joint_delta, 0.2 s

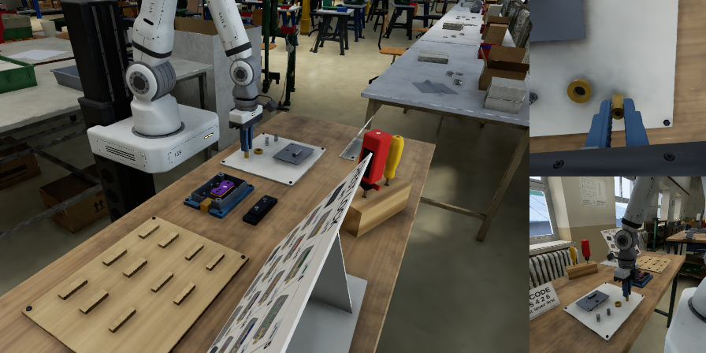R joints -10 13 145 1 21 10, 359 56 39, 1 0 -100, -1 -100 0, 12. Torso joints 508. Base. Camera 843 -729 490, -40 75 -52, 87 48 2

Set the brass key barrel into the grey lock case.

R506471497500531494495
